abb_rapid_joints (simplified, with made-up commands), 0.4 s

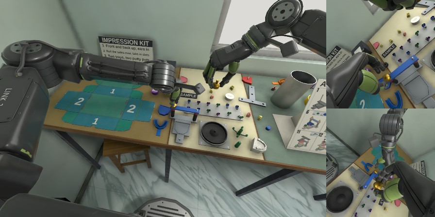R joints 100 37 -90 81 126 -74 -54, 497 -98 242, 0 0 -100, -12 99 0, 17, tips 14 29 125, 24 61 126, 5 61 126, -10 43 56, -22 42 51. L joints 94 28 -101 108 52 -70 80, 506 38 123, 1 1 -100, -99 17 -1, 27, tips 15 -27 125, 24 -68 126, 6 -69 125, -10 -43 57, -22 -41 52. Torso joints 447. Base. Camera 100 12 561, 63 11 -77, 17 -98 0
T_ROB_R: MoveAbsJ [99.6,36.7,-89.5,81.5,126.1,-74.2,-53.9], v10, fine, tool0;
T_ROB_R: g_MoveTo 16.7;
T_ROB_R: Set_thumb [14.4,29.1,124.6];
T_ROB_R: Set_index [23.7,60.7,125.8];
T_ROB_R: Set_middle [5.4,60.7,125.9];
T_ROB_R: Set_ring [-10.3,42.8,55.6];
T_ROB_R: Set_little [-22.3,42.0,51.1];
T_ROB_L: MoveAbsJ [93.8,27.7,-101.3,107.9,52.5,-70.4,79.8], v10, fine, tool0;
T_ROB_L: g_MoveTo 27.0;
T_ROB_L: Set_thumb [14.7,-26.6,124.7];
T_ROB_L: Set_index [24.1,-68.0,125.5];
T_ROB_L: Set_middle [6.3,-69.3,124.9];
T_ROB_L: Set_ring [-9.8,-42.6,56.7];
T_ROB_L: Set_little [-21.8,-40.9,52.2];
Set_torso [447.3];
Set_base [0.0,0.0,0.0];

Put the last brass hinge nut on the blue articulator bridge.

T_ROB_R: MoveAbsJ [91.3,29.9,-92.2,75.4,125.2,-73.0,-68.4], v300, fine, tool0;
T_ROB_R: g_MoveTo 1.9;
T_ROB_R: Set_thumb [16.1,40.6,121.6];
T_ROB_R: Set_index [22.4,53.8,123.7];
T_ROB_R: Set_middle [5.4,56.1,124.2];
T_ROB_R: Set_ring [-10.6,42.2,56.0];
T_ROB_R: Set_little [-21.9,42.0,51.2];
T_ROB_L: MoveAbsJ [100.1,31.3,-102.5,118.7,55.3,-73.6,73.8], v150, fine, tool0;
T_ROB_L: g_MoveTo 6.6;
T_ROB_L: Set_thumb [14.8,-37.9,124.8];
T_ROB_L: Set_index [24.2,-57.1,125.7];
T_ROB_L: Set_middle [6.2,-59.3,125.7];
T_ROB_L: Set_ring [-9.9,-40.4,66.5];
T_ROB_L: Set_little [-20.8,-39.4,59.4];
